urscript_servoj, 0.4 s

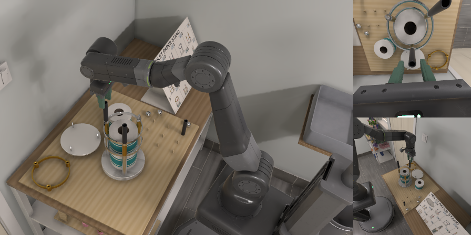R joints -13 38 66 0 76 1, 627 64 1106, 1 0 -100, -21 98 0, 36. Torso joints 515. Base. Camera 39 702 2066, 27 -58 -76, -83 -54 11
servoj([-0.2277, 0.6621, 1.1492, -0.0006, 1.3203, 0.0141])
rq_move(171)
set_torso([0.515])
set_base([0.000, 0.000, 0.0000])

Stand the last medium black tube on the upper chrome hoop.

servoj([-0.1798, 0.5834, 1.1659, 0.0000, 1.3834, -0.0339])
